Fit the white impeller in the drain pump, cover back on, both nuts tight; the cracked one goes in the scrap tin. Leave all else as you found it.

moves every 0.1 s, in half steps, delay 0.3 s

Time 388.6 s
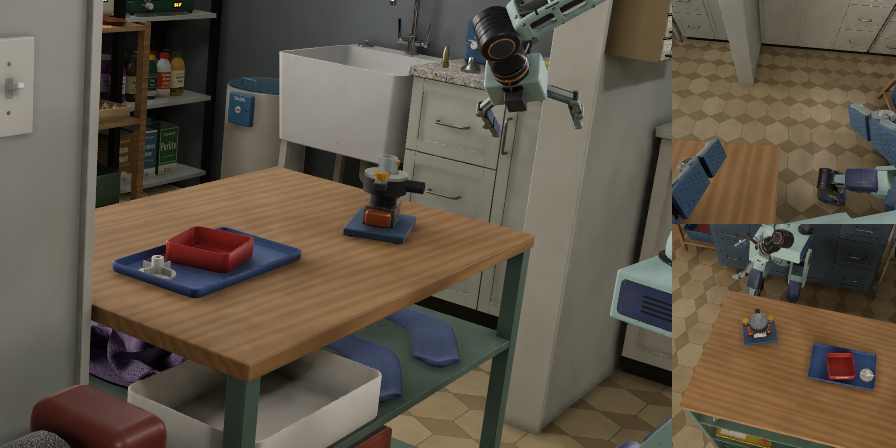C517 R597598746544564563590474464138e640509683

hold
B501502500
B503507500
B505514500
B507521500
B509526500
B511530500
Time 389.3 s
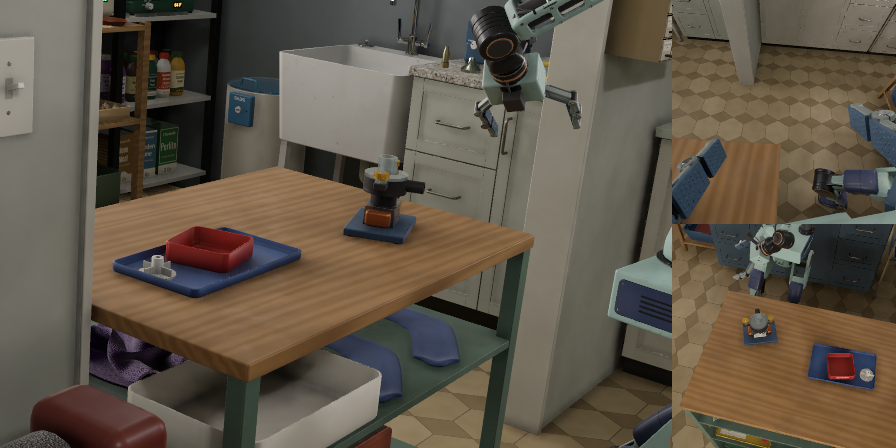C517 R596598746544564563590474464138e639509682

B513533499
B513534499
B512534500
B511531500
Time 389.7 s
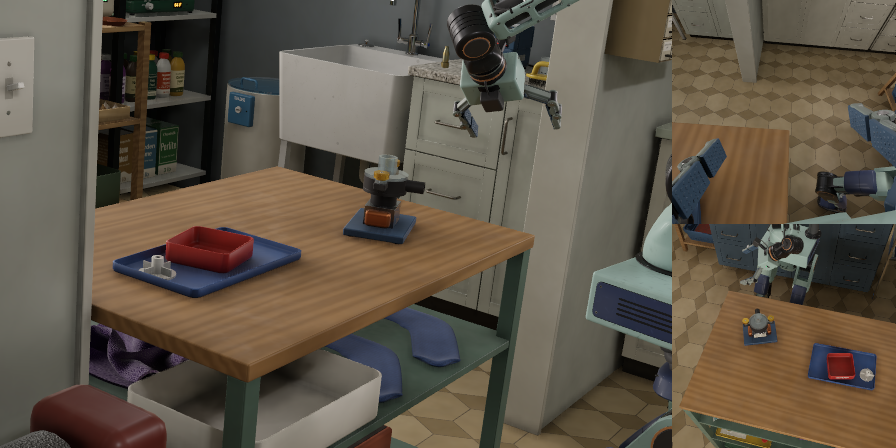C517 R584598740544564563590474464138e629509677

B511528500
B509524500
B506518500
B504511500
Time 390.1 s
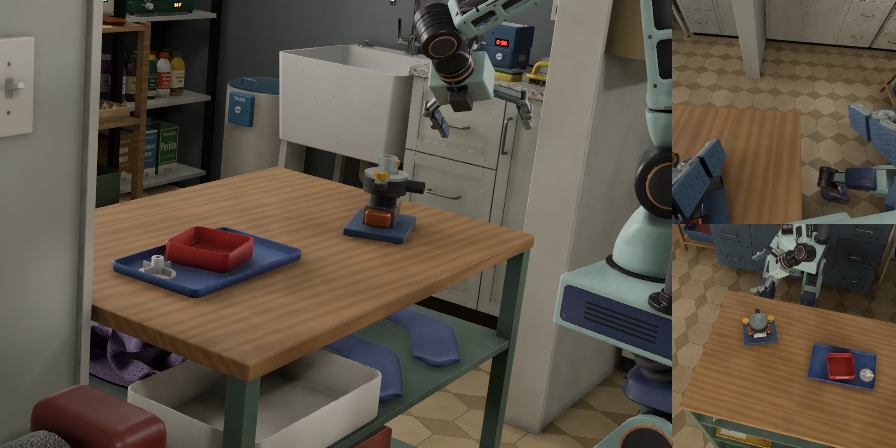C517 R571598733544564563590474464138e615509670

hold
hold
hold
hold
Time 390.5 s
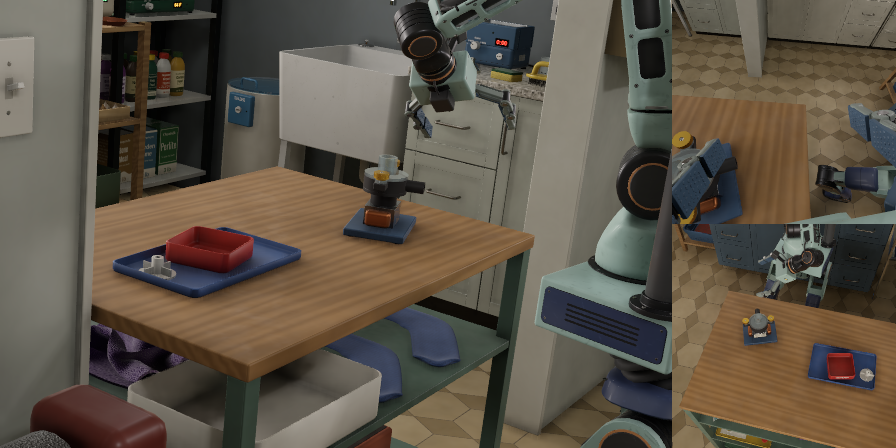C517 R564598729544564563590474464138e607509666

hold
R493500504497500503460
R486498509492502507460
R476498516483504514460
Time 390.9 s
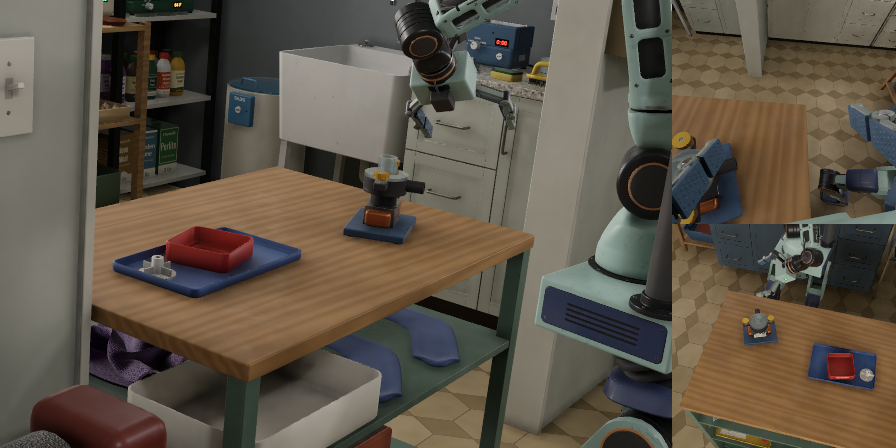C517 R564598730544564563590474464138e607509666

R466498524479504519460
R457498529476504523460
R452498528472504524469
R453498530470506524500
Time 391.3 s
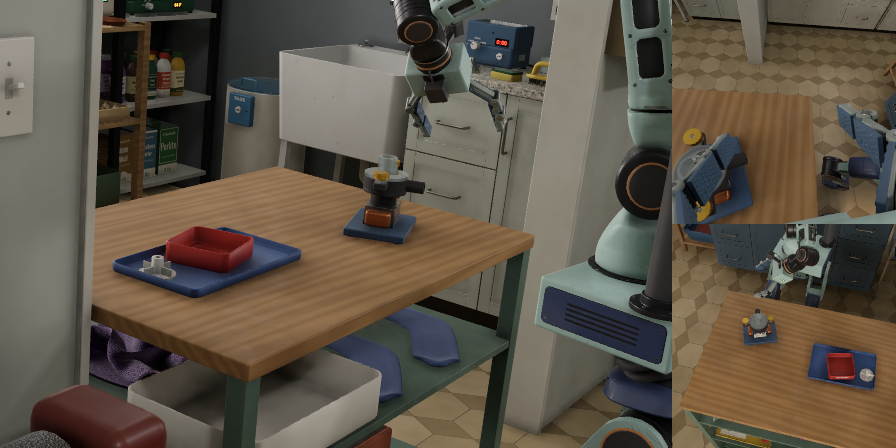C517 R561598731541570558590476464121e607509667

R453496530473506526500
R453496530473506526500
R455496529472506524500
R453496530471506522500
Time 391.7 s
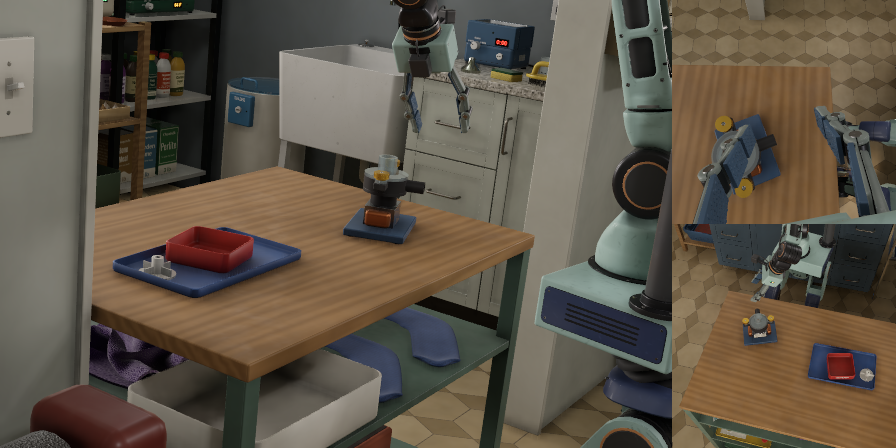C517 R550597738528588538592486464076e605510671

R453496530473506521500
R456496527473506521500
R460494526475506521500
R470496518482504516500
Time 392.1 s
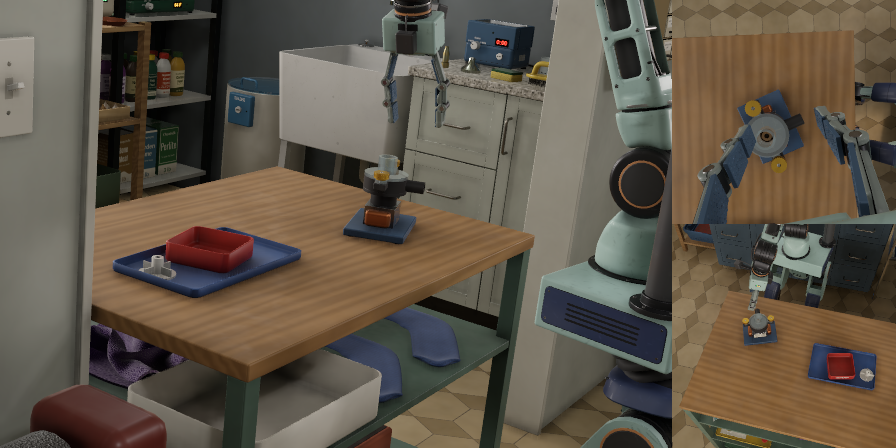C517 R540596745514597518592494462076e600513678

R480498511489502510500
R491500505
R497500503499500503500
hold
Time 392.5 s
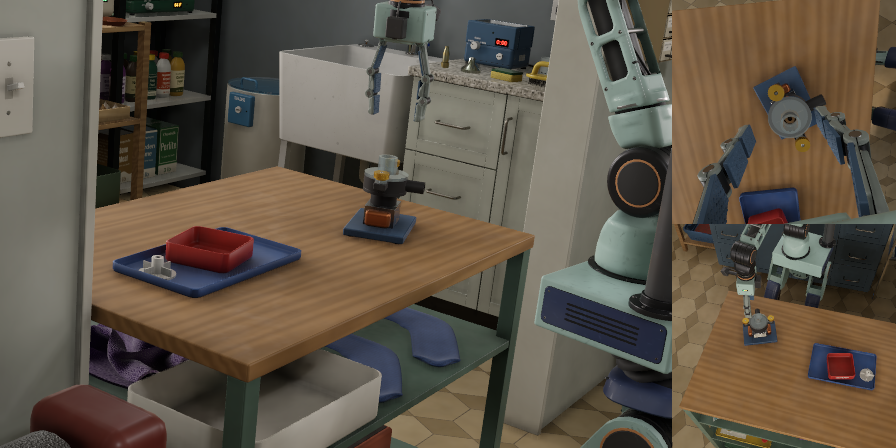C517 R533595750501600501591499459076e596517688

hold
R500504500500504500460
R501512502500510500500
R502522508500520500500
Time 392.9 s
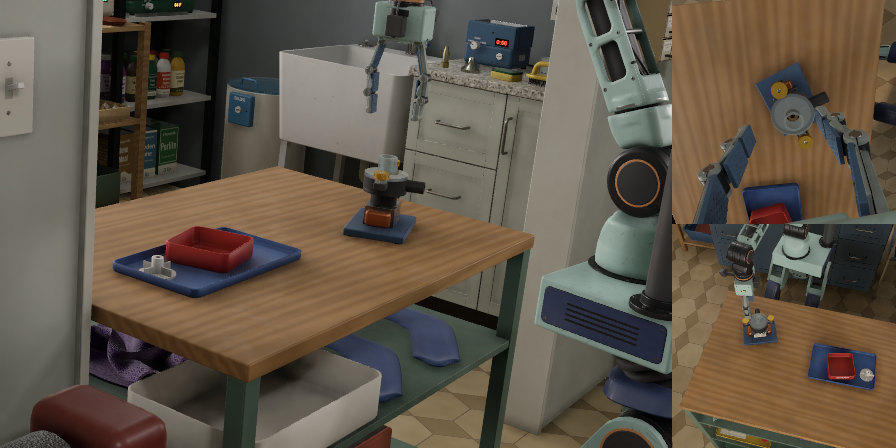C517 R532595750500600500591500459076e595518689

R505528509502528499500
R506534511502532499500
R506536511500534500500
R504536513500536500500
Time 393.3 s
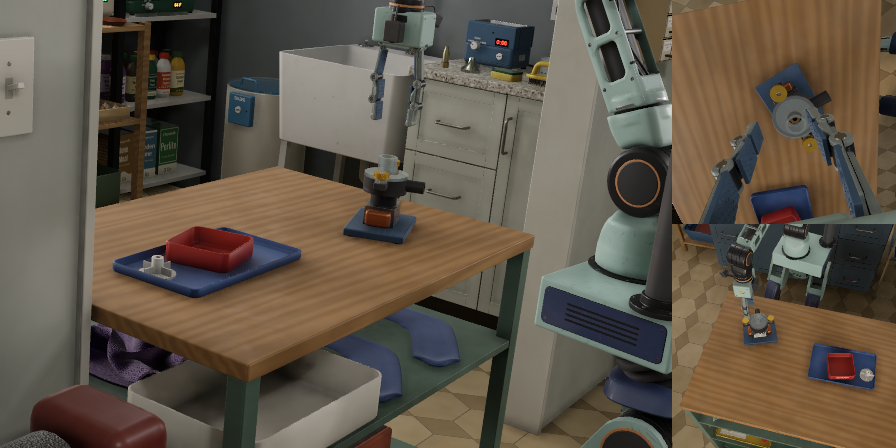C517 R533598751500600500586500449050e595518690

R504536513500536500500
R504534513503534501500
R506532511503530501500
R504522507500522500500
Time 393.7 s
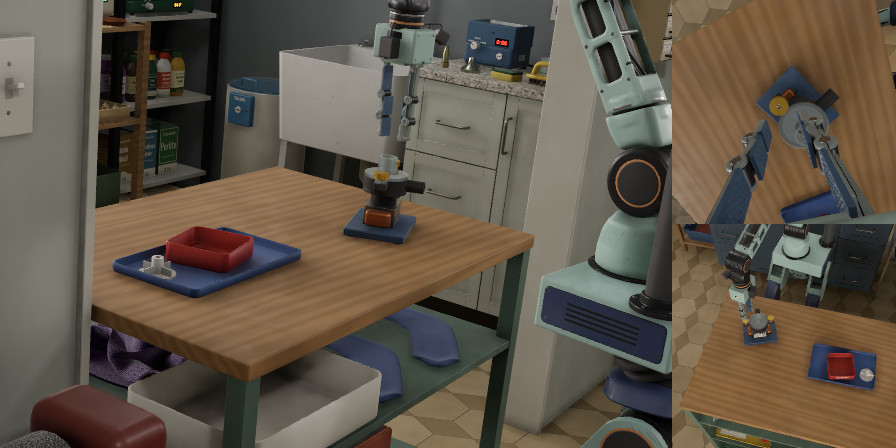C517 R534605754500600500573500431036e593519691

R502514506500514500500
hold
hold
hold
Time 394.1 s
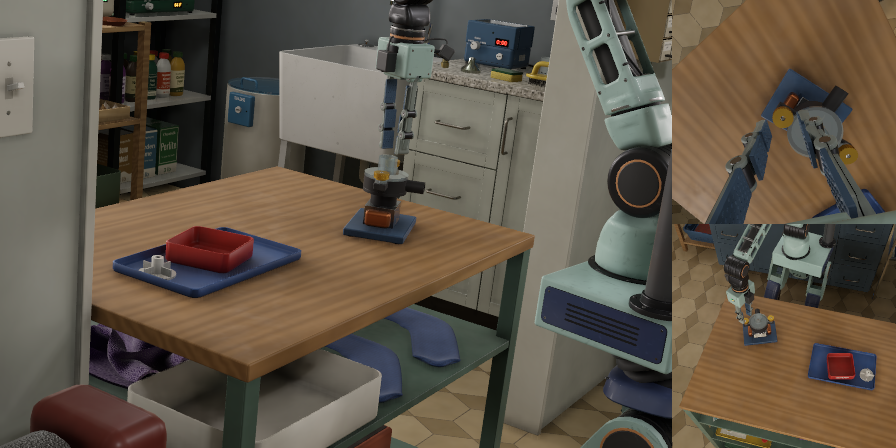C517 R535612756499600501555501416036e592520692

R500500500500542500500
R500500500500586500500
R500500500500602500500
R500500500500604500500
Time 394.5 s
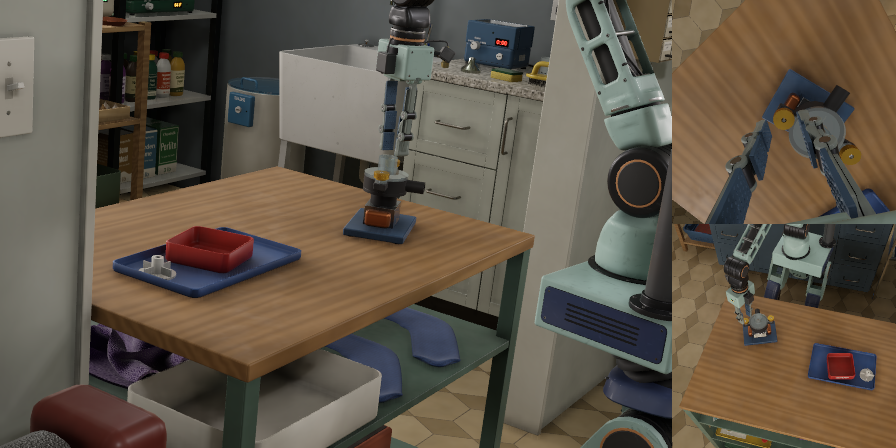C517 R535613756499600501551501414036e591520692

R500500500500604500500e482502485
R500500500499604503500
R500500500499602503500
R502500499500604500500
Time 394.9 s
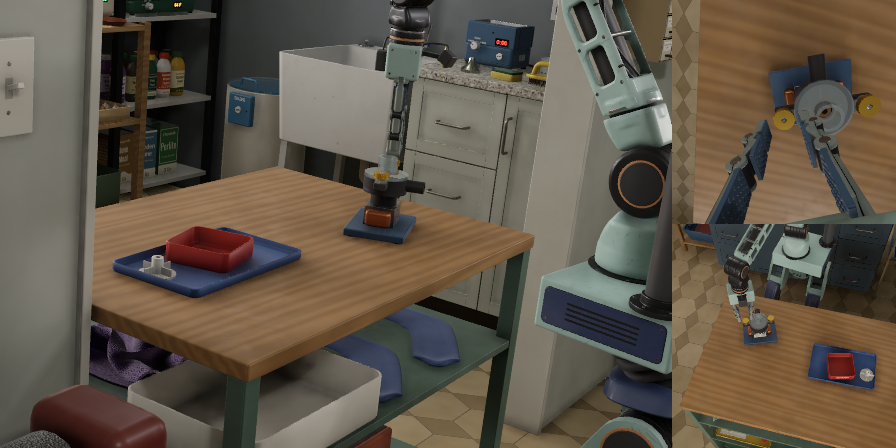C517 R535613756500600501477501403036e589521690

R499500498500602500500
R500500500500604500500
R501500502498604501500e479508486
R500500500498602501500
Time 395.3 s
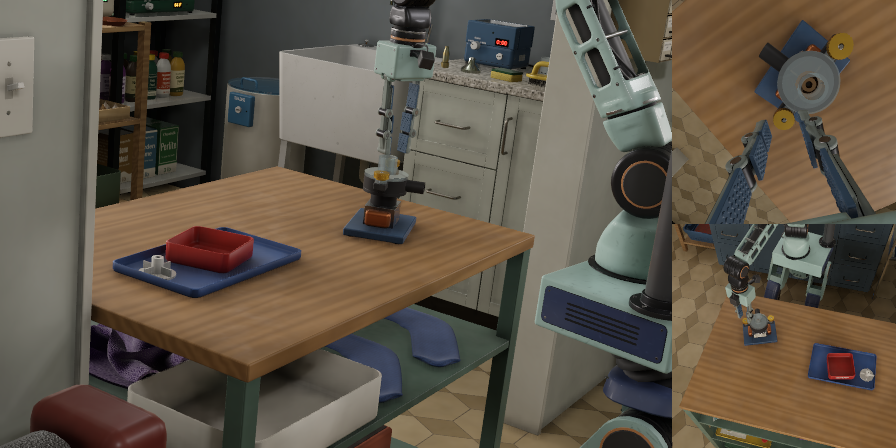C517 R535613756499600501416500446036e586521687

R497500499500602500500
R500502500500596500500
R500508500500560500500
R503514501
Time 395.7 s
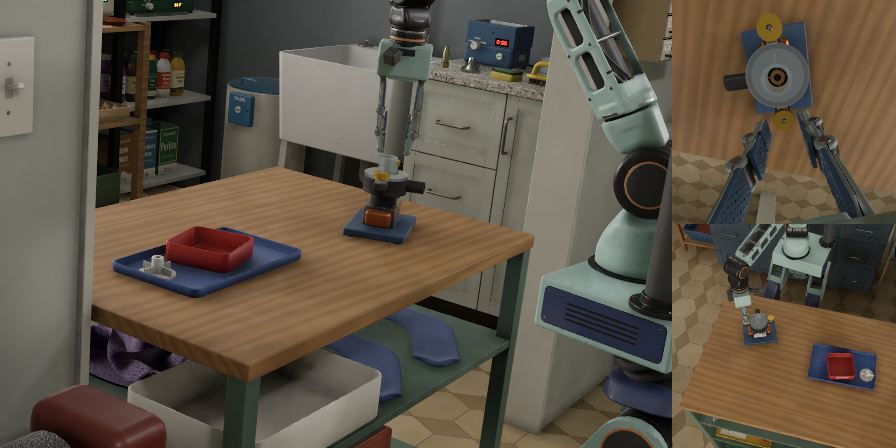C517 R535612756499600501402499520036e582522684

R501520502
R500522500
R500520500
R500516500
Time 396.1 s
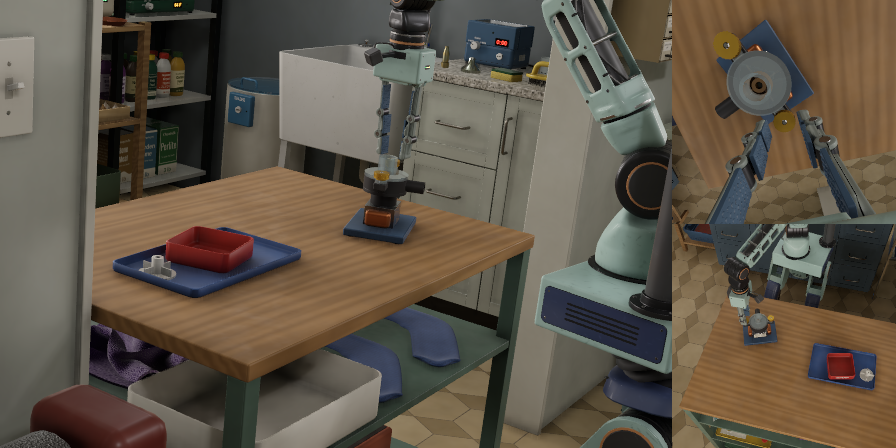C517 R535614756499600501416499554036e579523682

R500510500
hold
hold
R500500500500500500478
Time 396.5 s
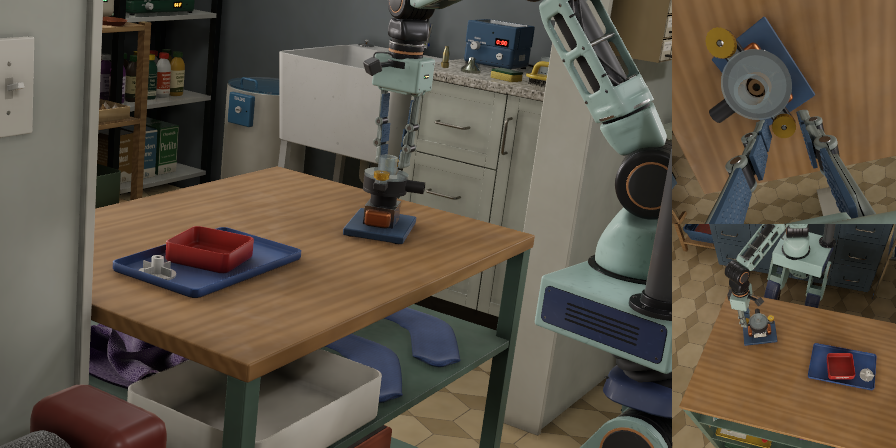C517 R535619756499600501416499554036e578524683

R500500500
hold
hold
hold
hold
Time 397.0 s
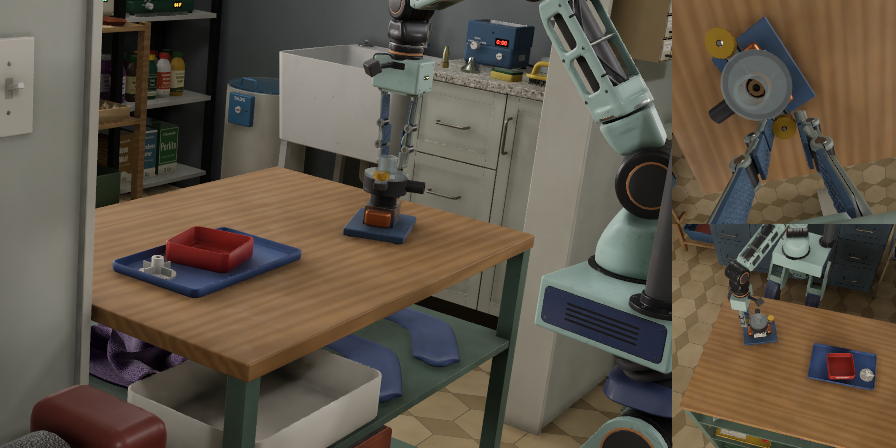C517 R535619756499600501416499554025e578524683

R500500500500492500500
R500500500499454498500
R500500500499414498500
R500500500500396500500
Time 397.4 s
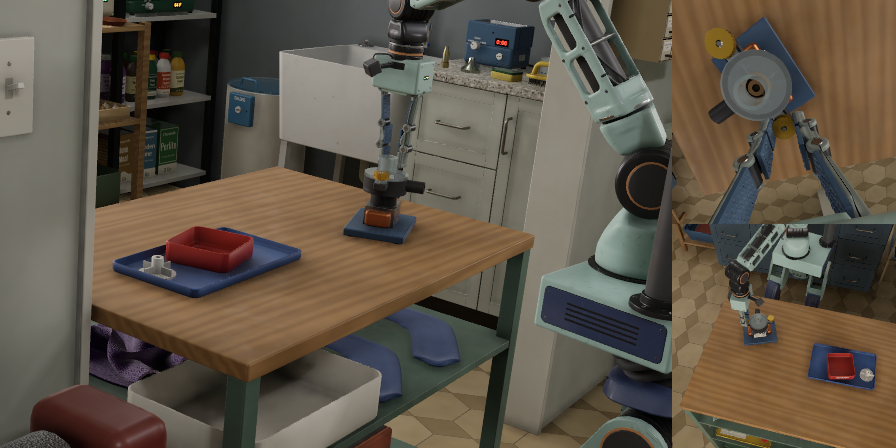C517 R535619756499600501416499554024e578524683

R500500500500392500500
R500500500500390500500
R500500500500390500500
R500500500500392500500e512498511
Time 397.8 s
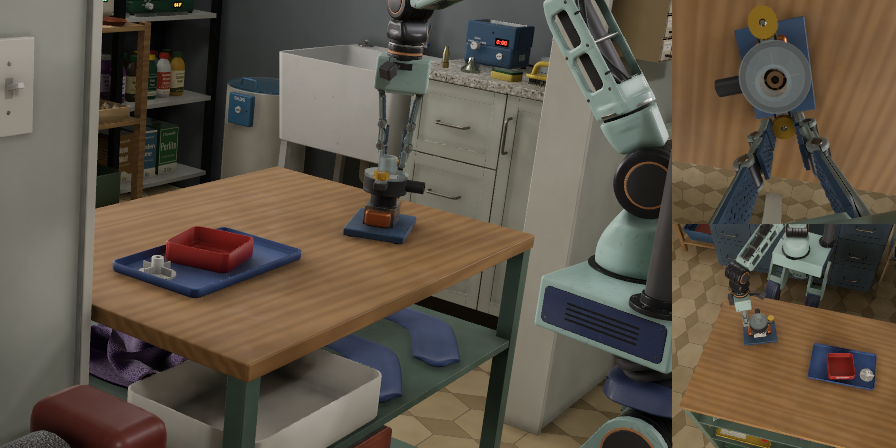C517 R535619756500600501400500504024e581523685

R500500500499390498500
R500500500499390498500
R500500500500392500500
R500500500500392500500
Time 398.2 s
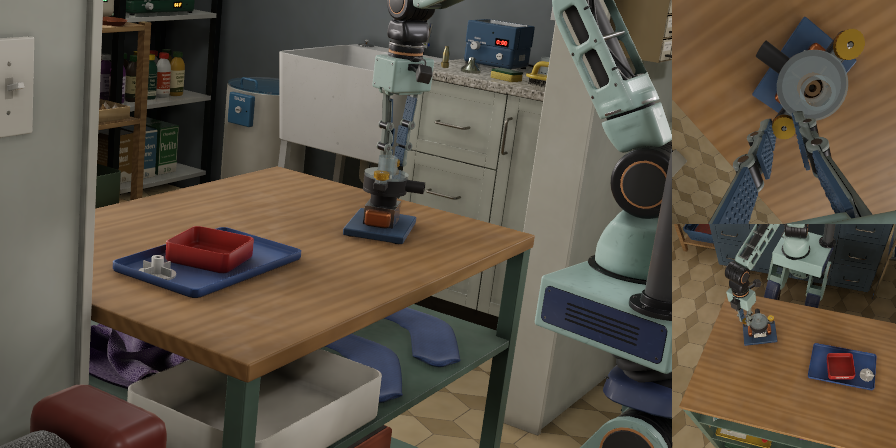C517 R535619756499600501428500430024e585522688

R500500500500392500500
R499500498500390500500
R499500498500390500500
R499500498500392500500
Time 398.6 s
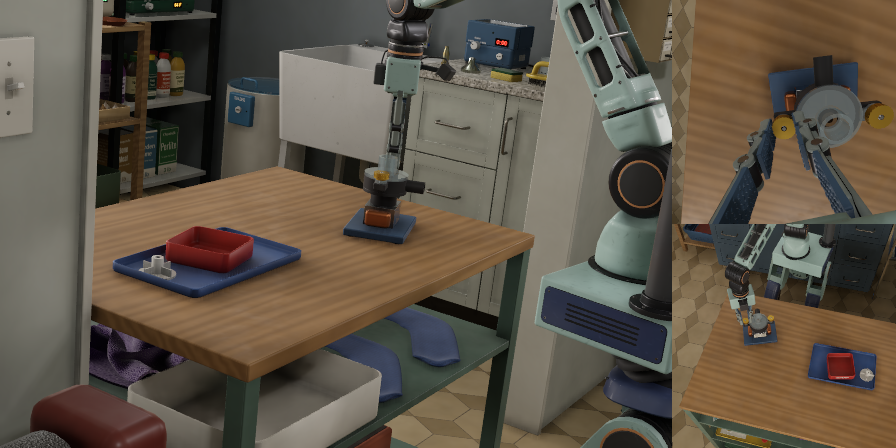C517 R535619756500600501502501400024e588522691

R499500498500390500500
R499500498500392500500
R499500498499392498500
R499500498499392498500e508500510
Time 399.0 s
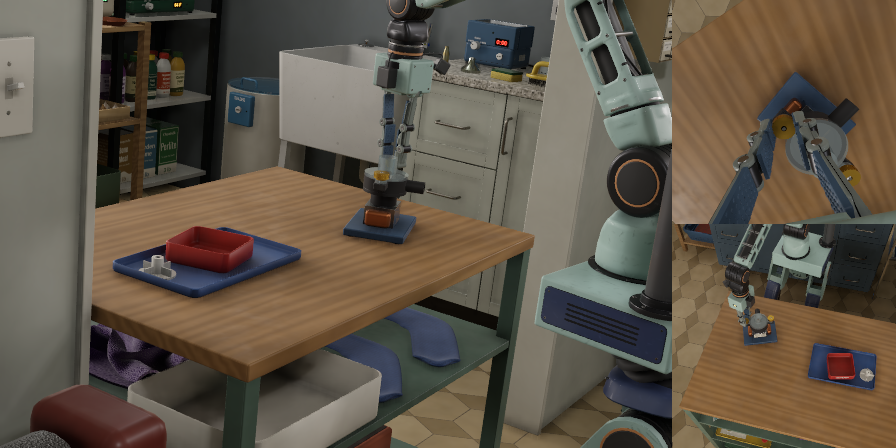C517 R535619756500600501574501433024e592521694

R501500497500396500500
R501500497500422500500
R501500497499454498510
R501500497499478498500
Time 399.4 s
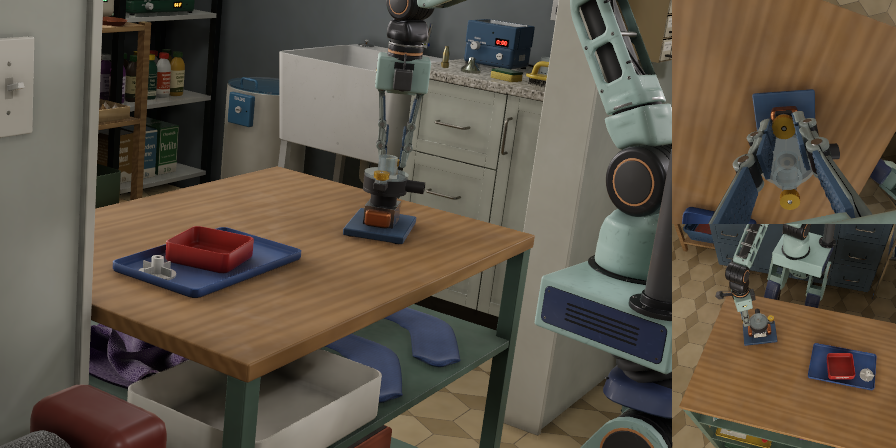C517 R535619756500600501600500507024e595521697

R501500502500492500500
hold
hold
hold
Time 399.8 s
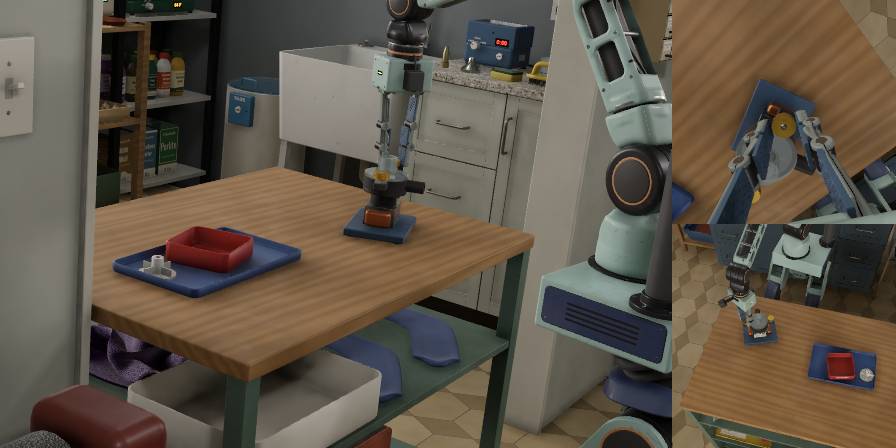C517 R535619756500600501589499546035e596521698

R500500500500546500500
R500500500500592500500
R497500499500610500500
R500500500500612500500
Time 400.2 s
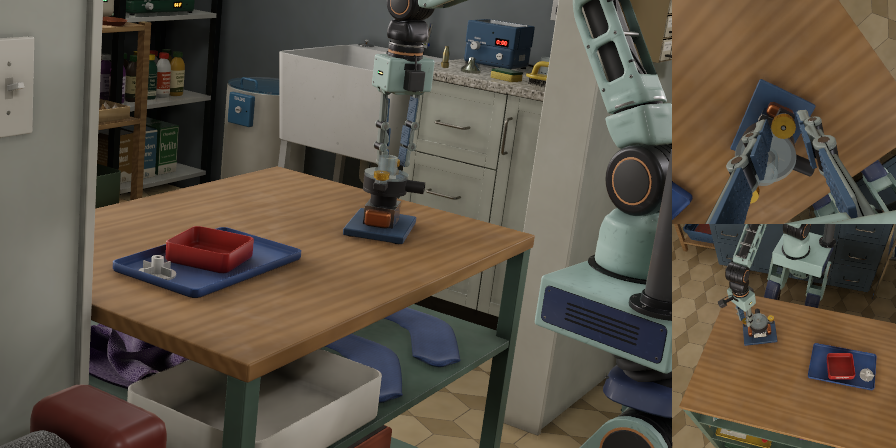C517 R535619756500600501588500547034e596521699

R500500500500614500500
R500500500500614500500
R500500500500614500500
R500500500500610500500e483502480
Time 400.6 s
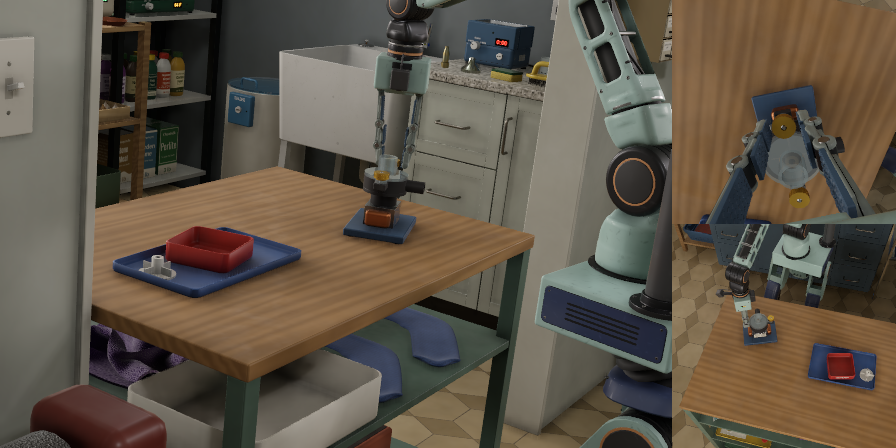C517 R535619756500600501597500474034e593521696

R500500500500610500500
R499500498500612500500
R500500500500612500500
R500502500500612500500
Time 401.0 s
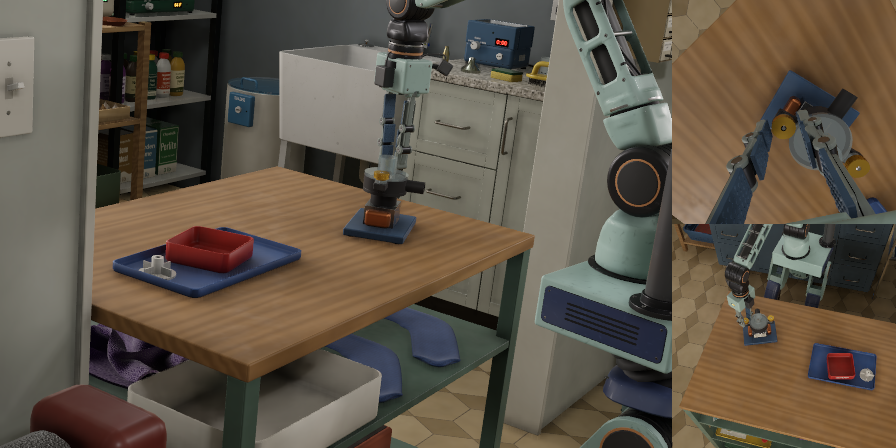C517 R535619756500600501545501411034e590521693

R500502500500612500500
R500500500500612500500
R500500500500612500500
R500500500500610500500
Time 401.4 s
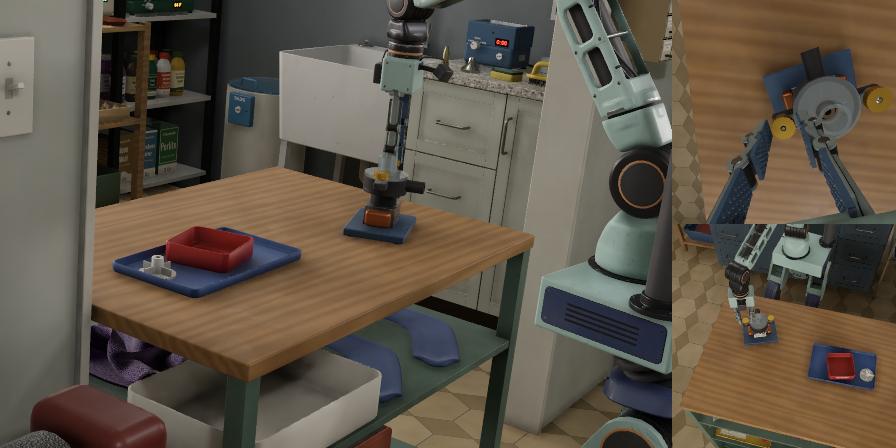C517 R535619756500600501464501407034e587522690

R500500500500612500500e477506480
R500500500502612499500
R500500500502612499500
R501500502501612502500
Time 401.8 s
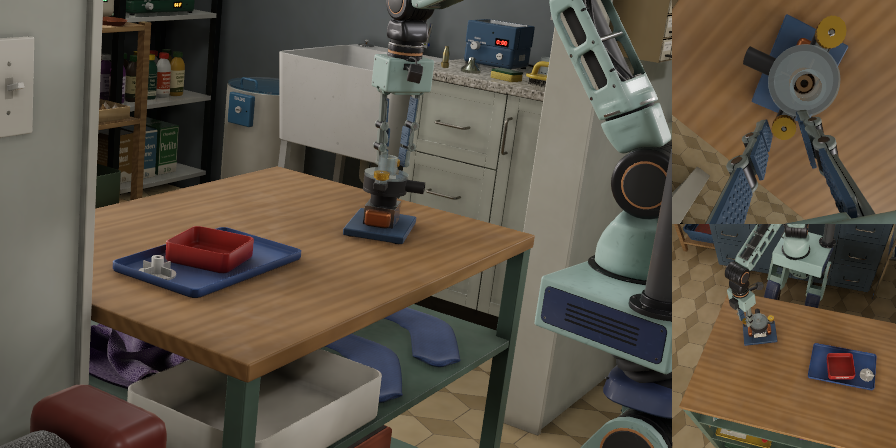C517 R535619756500600501406500465034e583523687

R500500500501610502500
R499500498500610500500
R500500500500612500500
R501500502500612500500e473516481
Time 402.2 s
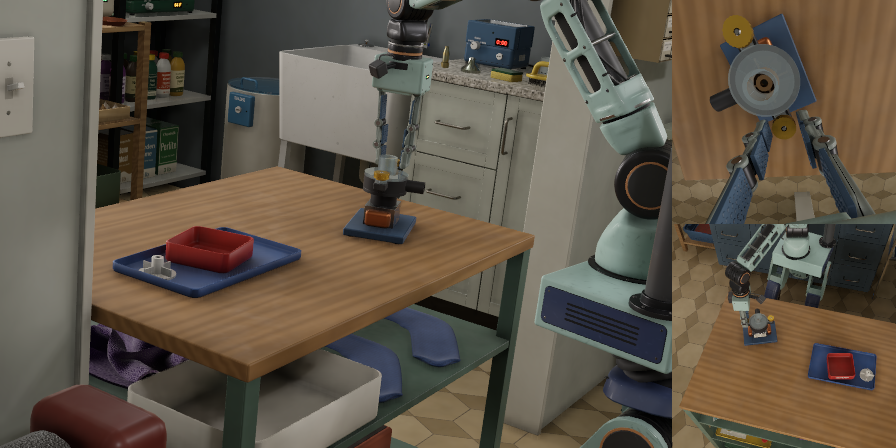C517 R535619756500600501411499546034e579524683

R500500500500614500500
R497500499501606502500
R500500500501570502500
R502500499500532500480
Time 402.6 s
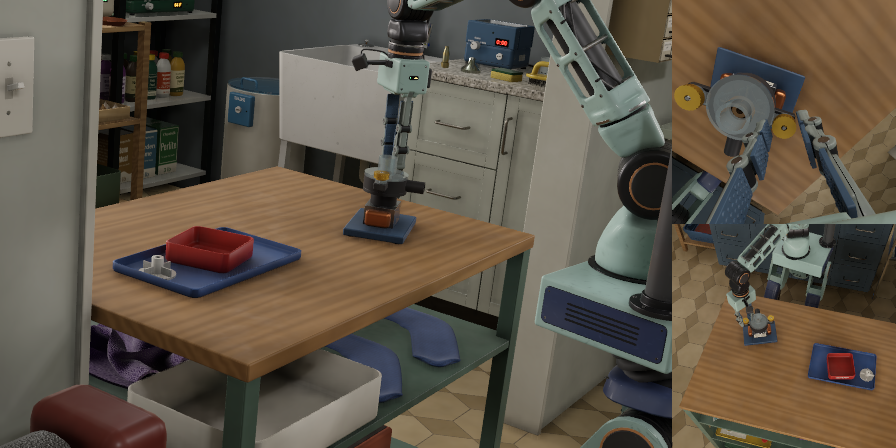C517 R535619756500600501474499597034e574527680

hold
R500500500500494500500
R500500500500462500500
R500500500499428498500
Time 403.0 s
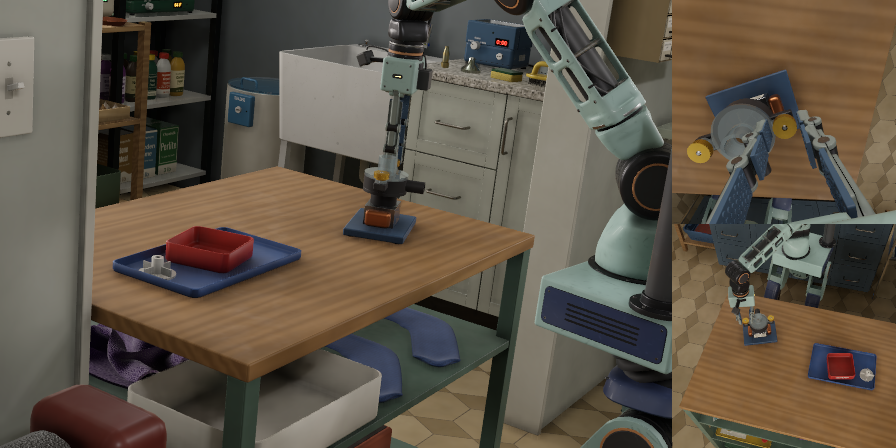C517 R535619756500600501528499596033e570529677

R500500500499404498500
R500500500500392500500
R500500500500388500500
R500500500500390500500e519490513
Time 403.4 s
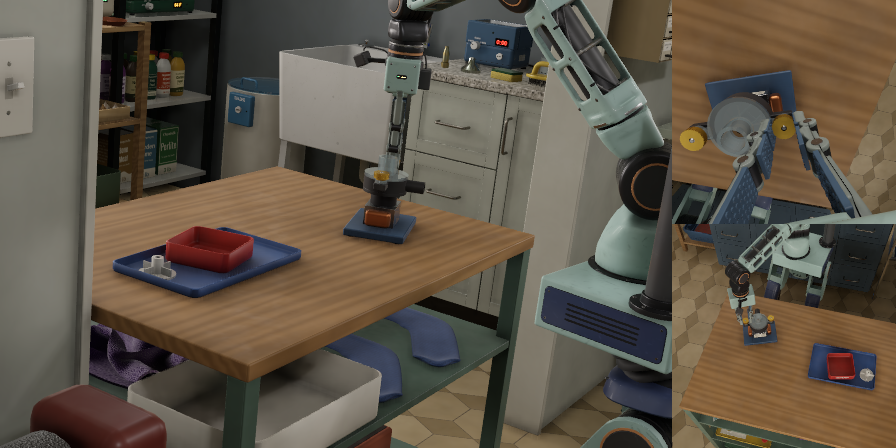C517 R535619756500600501510499599024e572528679

R500500500500390500500
R500500500499386498500
R500500500499388498500
R500500500499388498500
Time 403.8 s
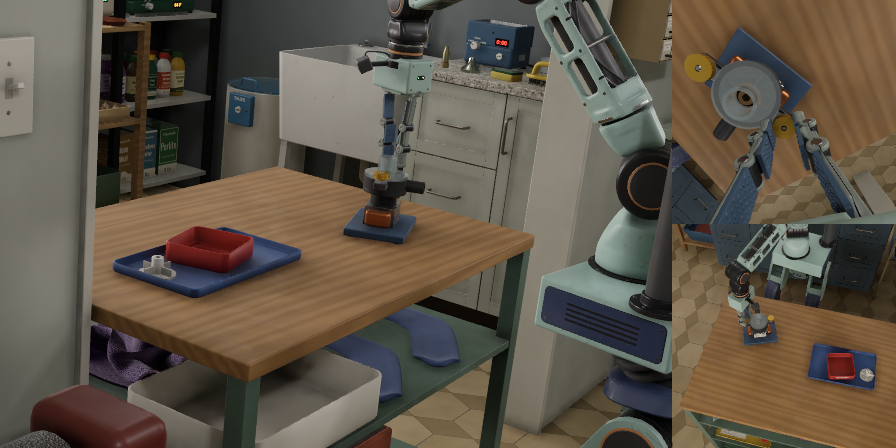C517 R535619756500600502436499577024e577525682

R500500500499386498500
R500500500499388498500
R500500500499388498500
R500500500499388498500
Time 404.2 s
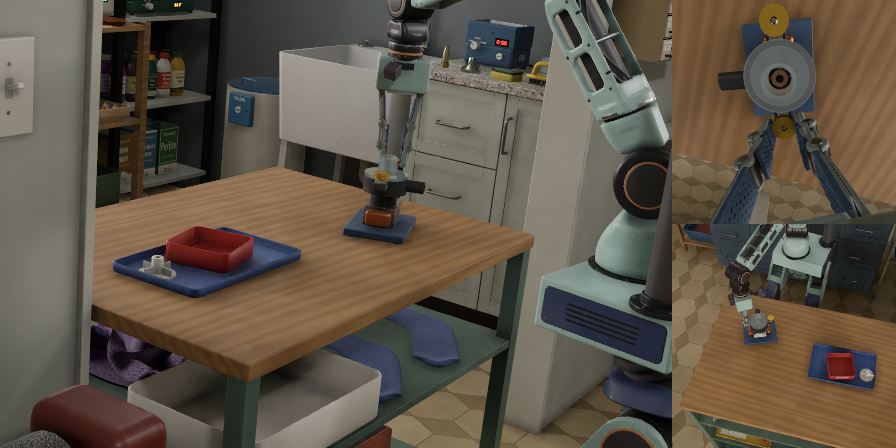C517 R535619756500600502400500494024e582523685

R500500500499388498500
R500500500499388498500
R500500500499386498500e509498510
R500500500500388500500
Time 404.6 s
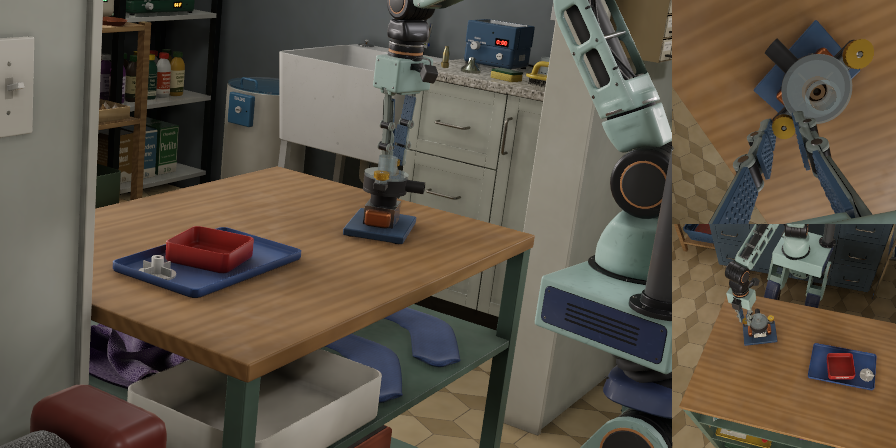C517 R535619756499600501430501428024e586522689

R500500500500388500500
R500500500500388500500
R500500500500386500500
R500500500500388500500
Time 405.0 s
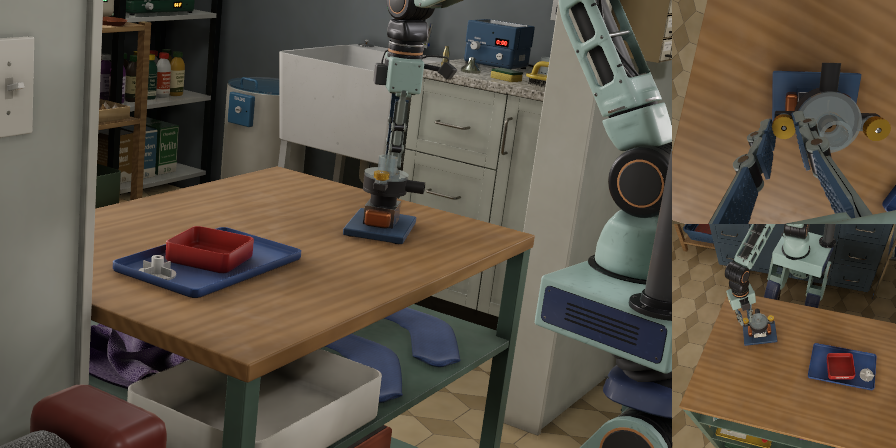C517 R535619756500600501517501401024e589521692

R500500500500388500500
R500500500500388500500
R500500500500390500500
R500500500502394499500
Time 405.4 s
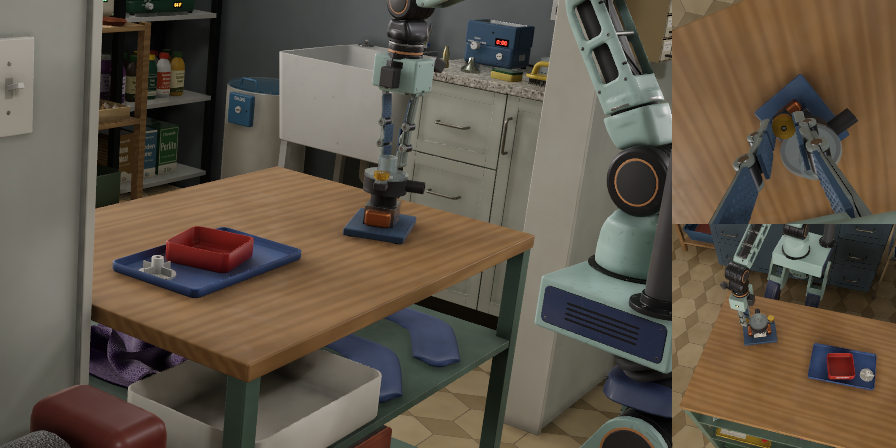C517 R535619756499600501585501447024e592521695

R500500500502420499500
R500500500500452500510
R500500500500478500500
hold
